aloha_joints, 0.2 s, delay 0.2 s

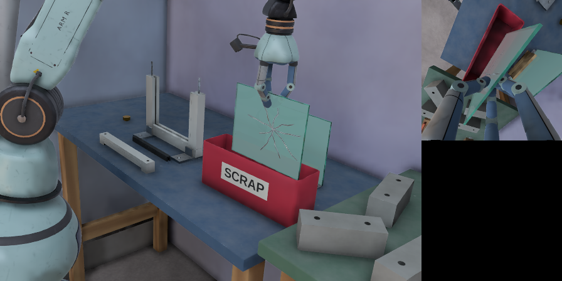R joints 16 10 87 4 72 -36, 457 -119 246, 0 2 -100, 95 32 1, 0, tips 0 -11 146, 5 3 145, -6 3 146. Torso joints 146. Base. Camera -85 -907 512, 42 83 -36, 90 -43 5
[0.280, 0.170, 1.524, 0.077, 1.258, -0.621, 0.00, 0.000, -0.011, 0.146, 0.005, 0.003, 0.145, -0.006, 0.003, 0.146, 0.146, 0.000, 0.000, 0.000]

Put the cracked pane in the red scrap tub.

[0.248, 0.245, 1.594, 0.064, 1.105, -0.595, 0.10, 0.000, 0.008, 0.135, -0.016, -0.011, 0.126, 0.012, -0.011, 0.132, 0.146, 0.000, 0.000, 0.000]
